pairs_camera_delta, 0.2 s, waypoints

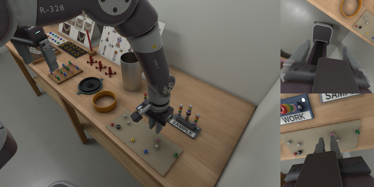R 58 125 619, 1 71 70, 75 46 -48, 20. L -317 -98 532, 1 71 70, 93 26 -27, 94. Base. Camera 592, -1 -71 -70

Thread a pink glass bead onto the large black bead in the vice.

R: position x=+7 y=+29 z=+4 rotation rx=+0.1 ry=+0.1 rz=-0.5 | L: position x=-1 y=+0 z=+0 rotation rx=+0.1 ry=+0.1 rz=-0.1 | base forward=+0 left=+0 turn_left=+0.0
